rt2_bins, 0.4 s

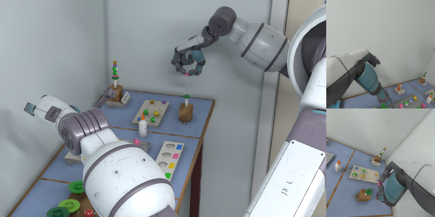R 609 -485 977, 2 -1 -100, 99 -14 2, 3, tips 25 40 134, 28 72 136, 9 55 79. L 634 252 1129, 27 -72 -63, -95 -10 -29, 119, tips 21 13 152, 30 -130 154, 6 -130 154. Base. Camera -76 1231 1762, 37 -81 -45, -91 -42 2

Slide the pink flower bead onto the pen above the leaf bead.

0 124 128 128 128 129 129 255 128 128 128 128 128 128 128 128 128 128 128 128 128 128 128 0 128 128 128 128 128 128 128 128 128 128 128 128
